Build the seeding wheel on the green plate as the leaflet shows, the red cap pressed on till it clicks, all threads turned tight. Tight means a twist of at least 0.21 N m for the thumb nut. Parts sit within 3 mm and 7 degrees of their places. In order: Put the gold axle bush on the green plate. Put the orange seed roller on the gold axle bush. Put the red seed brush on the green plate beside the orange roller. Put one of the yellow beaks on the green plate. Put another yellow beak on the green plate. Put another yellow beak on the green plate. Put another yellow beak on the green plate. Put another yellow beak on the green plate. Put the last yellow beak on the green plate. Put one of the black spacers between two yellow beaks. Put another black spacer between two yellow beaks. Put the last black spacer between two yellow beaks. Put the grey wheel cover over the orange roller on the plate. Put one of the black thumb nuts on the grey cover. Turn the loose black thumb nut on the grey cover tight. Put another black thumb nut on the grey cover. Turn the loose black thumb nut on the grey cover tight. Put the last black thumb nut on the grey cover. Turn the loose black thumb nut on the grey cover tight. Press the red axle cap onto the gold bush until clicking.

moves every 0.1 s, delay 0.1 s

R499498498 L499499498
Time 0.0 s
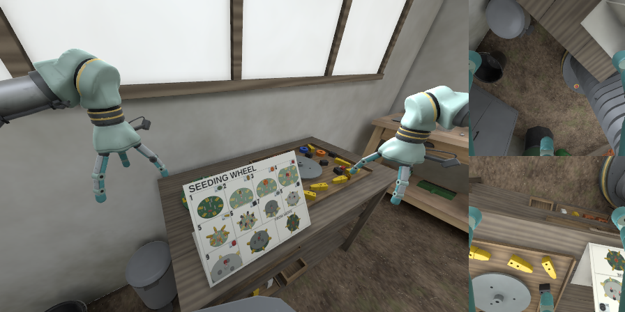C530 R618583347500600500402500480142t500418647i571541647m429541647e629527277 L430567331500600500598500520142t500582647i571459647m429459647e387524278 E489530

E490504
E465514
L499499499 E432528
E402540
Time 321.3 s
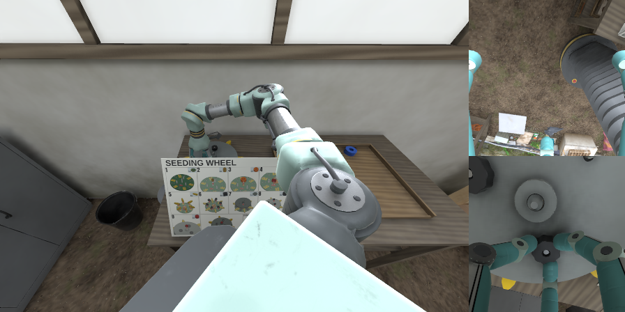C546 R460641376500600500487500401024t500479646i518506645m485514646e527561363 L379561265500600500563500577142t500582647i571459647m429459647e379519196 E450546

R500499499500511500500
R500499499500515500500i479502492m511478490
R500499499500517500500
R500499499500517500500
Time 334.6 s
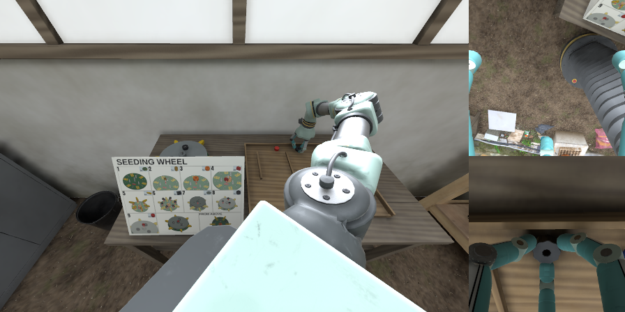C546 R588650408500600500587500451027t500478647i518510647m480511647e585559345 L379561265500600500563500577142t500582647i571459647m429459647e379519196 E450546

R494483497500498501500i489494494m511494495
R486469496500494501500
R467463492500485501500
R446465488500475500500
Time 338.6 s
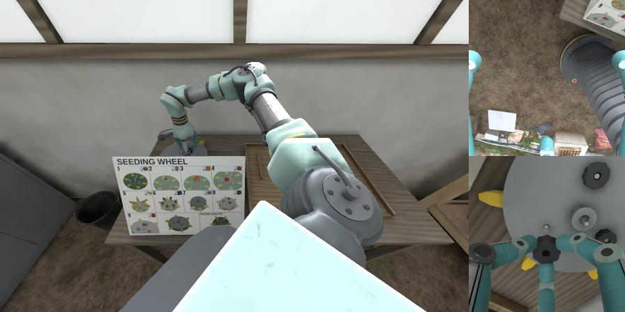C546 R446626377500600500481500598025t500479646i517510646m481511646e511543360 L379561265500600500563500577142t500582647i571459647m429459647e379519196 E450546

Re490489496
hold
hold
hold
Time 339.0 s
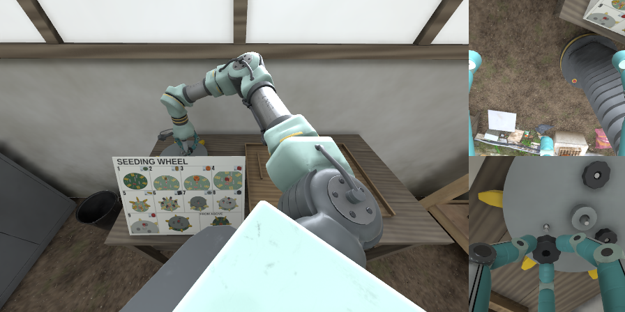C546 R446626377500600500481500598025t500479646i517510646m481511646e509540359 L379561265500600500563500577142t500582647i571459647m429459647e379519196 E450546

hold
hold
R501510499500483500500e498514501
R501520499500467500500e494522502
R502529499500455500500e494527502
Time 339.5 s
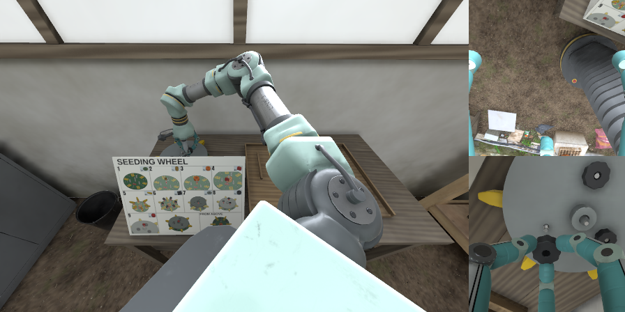C546 R446628377500600500473500596025t500479646i517510646m481511646e509542359 L379561265500600500563500577142t500582647i571459647m429459647e379519196 E450546

R501528499500455500500
R501520499500467500500
R501510498500481500500
R501503498
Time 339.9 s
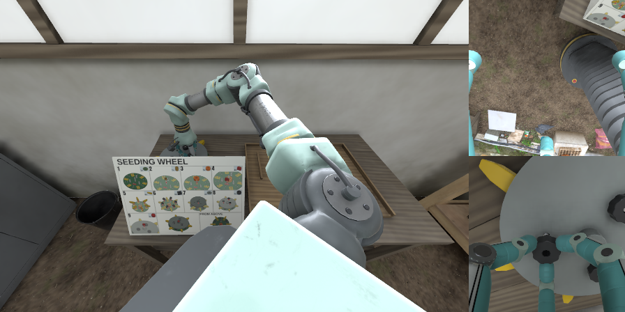C546 R446636377500600499435501576025t500479646i517510646m481511646e508548359 L379561265500600500563500577142t500582647i571459647m429459647e379519196 E450546

hold
hold
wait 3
R501498499
R502498499
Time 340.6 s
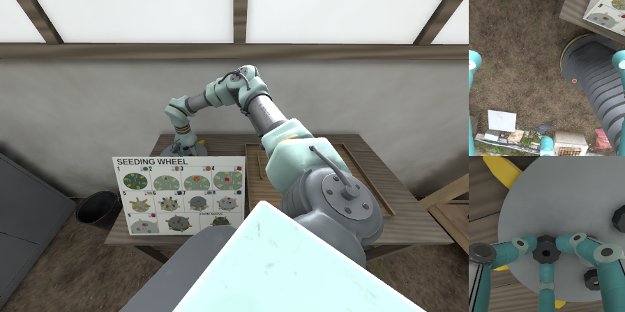C546 R446637377500600499432501573025t500479646i517510646m481511646e508548359 L379561265500600500563500577142t500582647i571459647m429459647e379519196 E450546

Rt500509496i490495496
hold
hold
hold
R500500499
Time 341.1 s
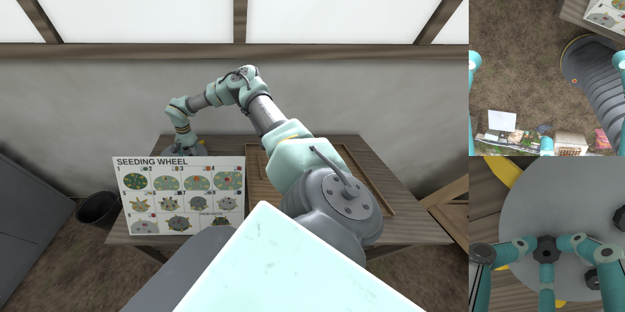C546 R447637377500600499432501573025t500480646i518510647m481511646e509548360 L379561265500600500563500577142t500582647i571459647m429459647e379519196 E450546

R500501499
R500502499
R500504499
R501506499
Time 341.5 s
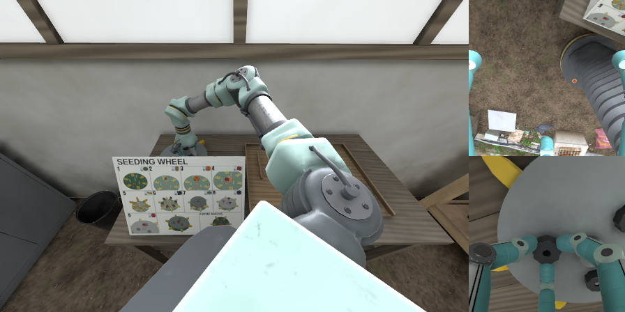C546 R446638378500600499432501573025t500480646i518510647m481511646e508549359 L379561265500600500563500577142t500582647i571459647m429459647e379519196 E450546

R501507499
R501506499
hold
hold
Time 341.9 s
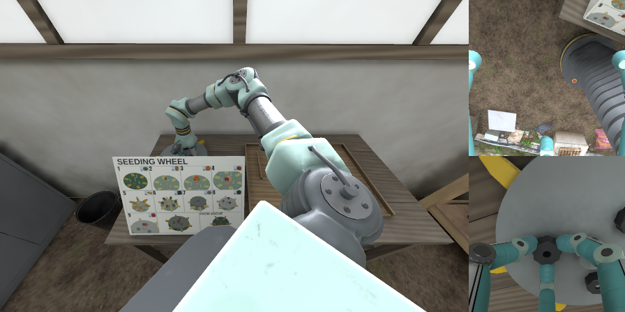C546 R446640378500600499432501573025t500480646i518510647m481511646e507550360 L379561265500600500563500577142t500582647i571459647m429459647e379519197 E450546

hold
hold
hold
R501500499501524500500
R501500499501549500500
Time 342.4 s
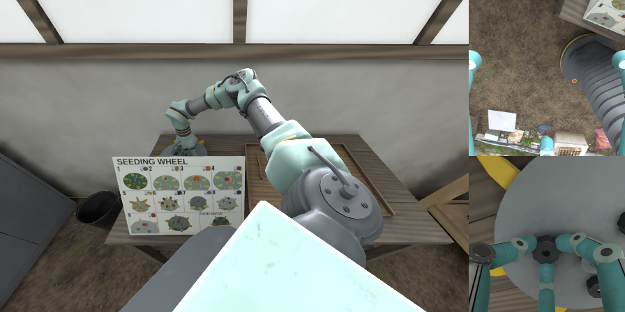C546 R446640378500600499432501574025t500479646i518509647m481510646e507550360 L379561265500600500563500577142t500582647i571459647m429459647e379519197 E450546

R501500500501570500500
R501500500501579500500
R501500500501582500500
R502500500501583500500
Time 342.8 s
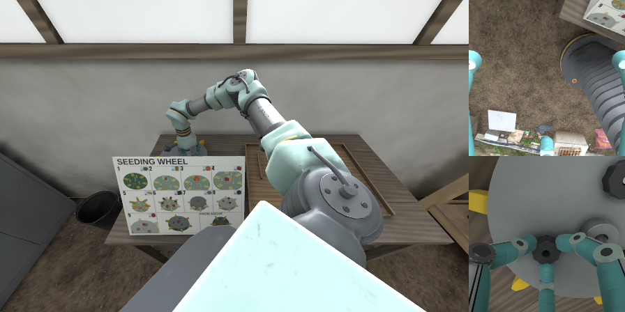C546 R446640378500600500497500600025t500479646i518509646m482511646e508551360 L379561265500600500563500577142t500582647i571459647m429459647e379519197 E450546

R502500499500583500500
R502500499500583500500
R502500499500583500500e497502499
R502499499500583500500
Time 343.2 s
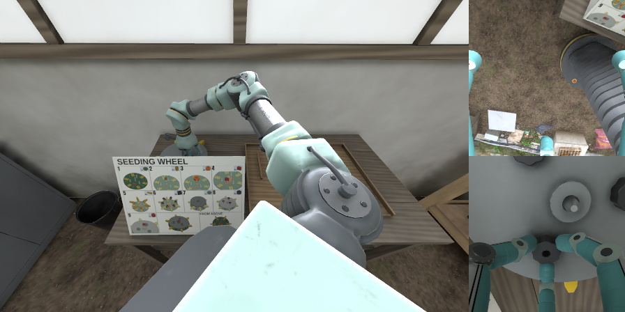C546 R447640378500600500576500565025t500479646i518509647m482511646e509552360 L379561265500600500563500577142t500582647i571459647m429459647e379519196 E450546

R502499499500583500500
R502499499500583500500
R501500498500582500500
R501499498500582500500
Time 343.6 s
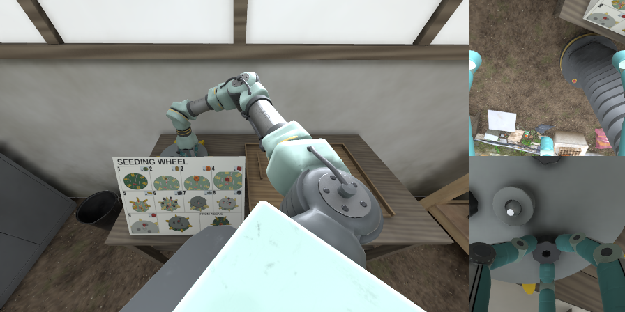C546 R447640378500600499598500480025t500479646i518509647m482511646e509553360 L379561265500600500563500577142t500582647i571459647m429459647e379519196 E450546

R501499498500582500500
R501499498500582500500i489495495m508493496
R501499498500582500500
R501499498500583500500
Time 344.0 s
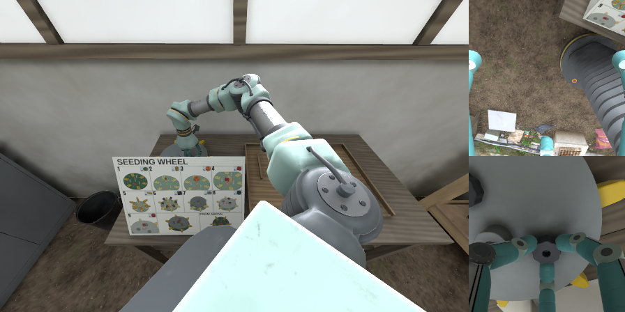C546 R447640378500600500546500411025t500479646i518509647m482511646e511554360 L379561265500600500563500577142t500582647i571459647m429459647e379519196 E450546

R500499498500583500500
R500499499500583500500
R500499499500582500500
R500499499500582500500
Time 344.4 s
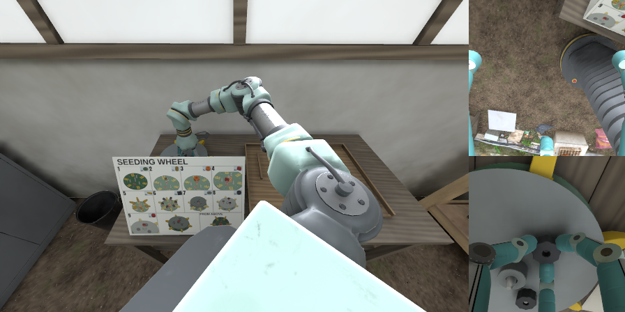C546 R447640377500600500470500405025t500479646i518509646m481511646e511556360 L379561265500600500563500577142t500582647i571459647m429459647e379519196 E450546

R500499499500582500500
R500499499500582500500t500507497i492497496m506495497e498506499
R500499499500582500500t500502499i497499499m502498499
R500499500500578500500t500499500i501500500m499500500
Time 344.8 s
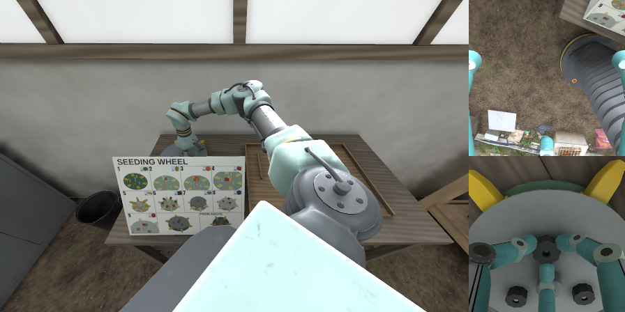C546 R447640377500600500403500474026t500479646i518510646m481511646e512558361 L379561265500600500563500577142t500582647i571459647m429459647e379519196 E450546

R501499499500558500500t500498500i502501500m498501500
R501499499500534500500t500498500i502502500m497501500
Rt500498500m498501500
Rt500499500m499500500
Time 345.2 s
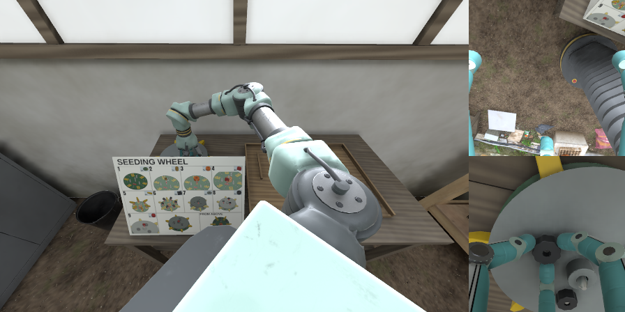C546 R447641377500600500406500534031t500477646i520511647m479512646e512559361 L379561265500600500563500577142t500582647i571459647m429459647e379519196 E450546

Ri502501500
Rt500499500m500501500
R501498499500496500500i501501500
R501497499500475500500m499501500
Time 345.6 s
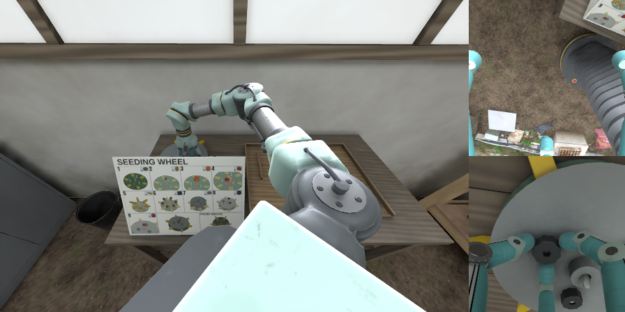C546 R447641377500600500407500536033t500475646i522512647m479512646e512559361 L379561265500600500563500577142t500582647i571459647m429459647e379519196 E450546

R501496499500451500500i500501500
R501495499500431500500
R501496498500422500500
R501496498500419500500
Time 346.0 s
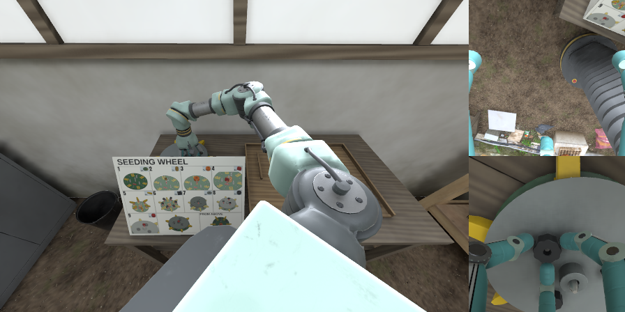C546 R447640378500600500401500486035t500475646i522513647m478513646e512558361 L379561265500600500563500577142t500582647i571459647m429459647e379519196 E450546

R500497499500419501500
R500498499500418500500e493492498
R500498499500418500500
R501498499500418500500
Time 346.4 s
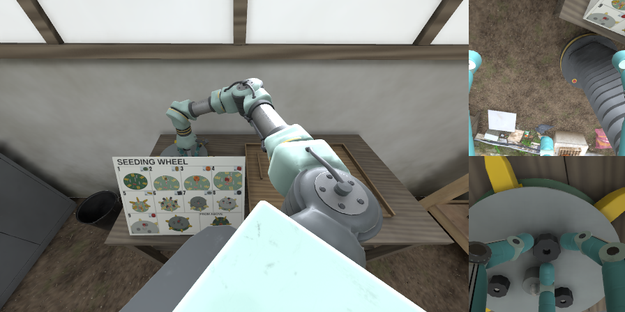C546 R447640377500600500449500414035t500475646i522513647m478513646e511555360 L379561265500600500563500577142t500582647i571459647m429459647e379519196 E450546

R501498499500418500500
R501498499500418500500
R500498499500418500500
R500498499500418501500
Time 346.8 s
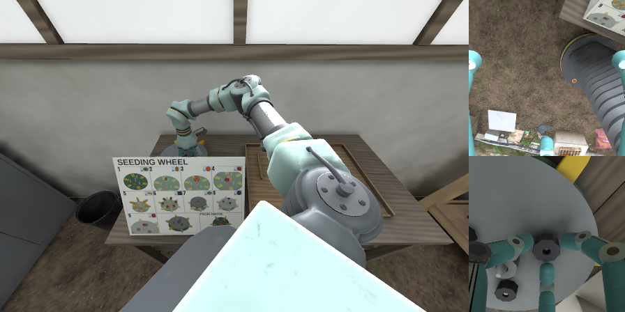C546 R447640378500600499535499406035t500475646i522513647m478513646e510554360 L379561265500600500563500577142t500582647i571459647m429459647e379519196 E450546

R501498498500418500500
R501498498500418500500
R501498498500417500500
R501498499500417500500
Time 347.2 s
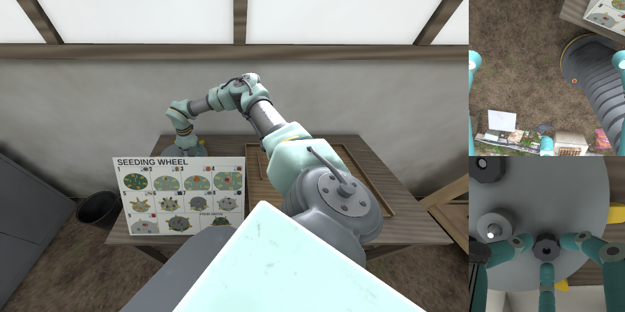C546 R447640377500600500595499469035t500475646i522513647m478513646e510553360 L379561265500600500563500577142t500582647i571459647m429459647e379519196 E450546

R501498499500418500500
R501498499500418500500
R500498499500418500500
R501498499500418500500
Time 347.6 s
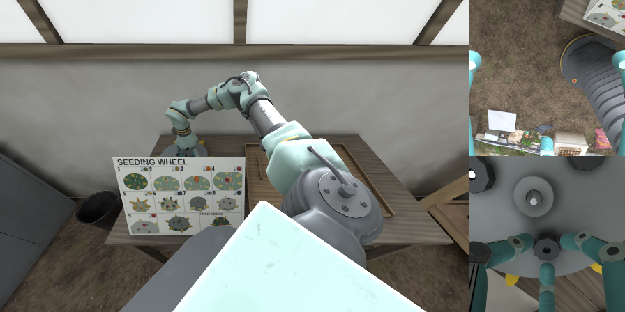C546 R447639377501600500584499555035t500475646i522513647m478513646e509551360 L379561265500600500563500577142t500582647i571459647m429459647e379519196 E450546

R501498499500418500500
R501499499500418500500
R501500499500418500500t500503500i496498500m503498500
R501501498500418500500t500504500i496497500
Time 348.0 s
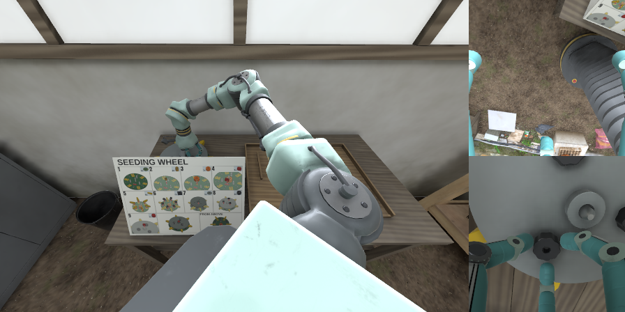C546 R447639378500600501509499600035t500475646i522513647m478513646e509551360 L379561265500600500563500577142t500582647i571459647m429459647e379519196 E450546

R501501498500426500500i495497500m503498500
R501500499500467500500t500504501i495497500m504498501
R501500499500515500500t500499500i500500499m504498500e494500498
R501499499500553500500t500502499i497497498m502499499
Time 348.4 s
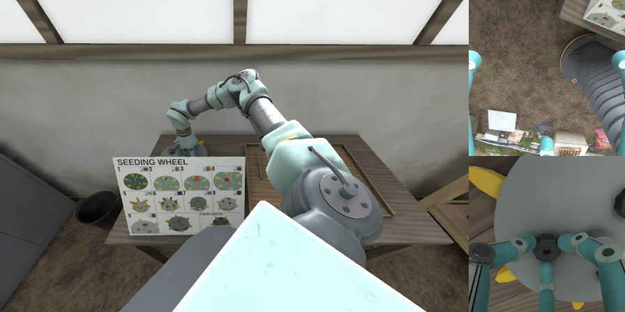C546 R447640377500600501447499585028t500478647i518511648m481511647e509550360 L379561265500600500563500577142t500582647i571459647m429459647e379519196 E450546

R501500499500571500500t500505497i492495496m506496496
R500499499500578500500t500509497i488494495m508494496
R501498499500580500500t500506498i490496497m505495497
R501498498500581500500i491497497
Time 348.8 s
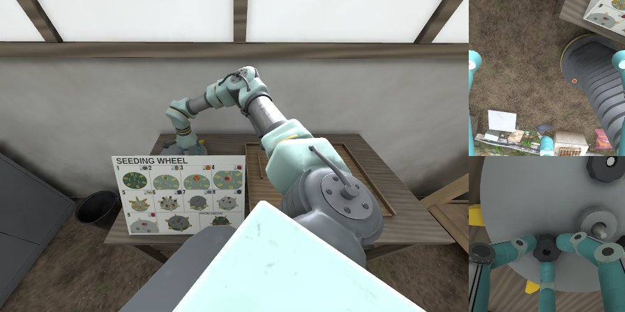C546 R447639378500600500507500600026t500479646i518510646m482511646e509549360 L379560265500600500563500577142t500582647i571459647m429459647e380518196 E450546

R501498499500581500500t500506497i491496496m507495496
R501498499500581500500t500507497i489495495m508494496
R501498499500581500500t500508497i488495495m509494496
R501498498500581500500
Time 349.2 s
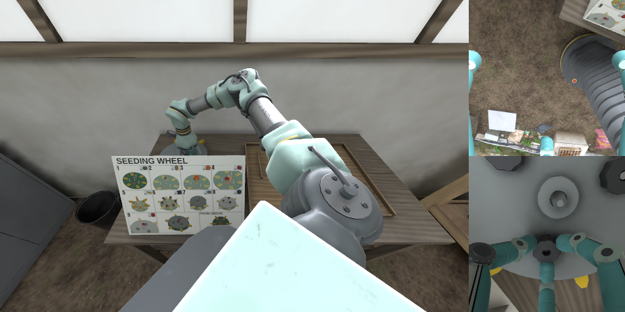C546 R447639378500600500587500549025t500479646i518510647m482511646e509551360 L379560265500600500563500577142t500582647i571459647m429459647e380518196 E450546

R501498498500581500500i489495495
R501498498500581500500
R501498498500581500500
R501498498500581500500
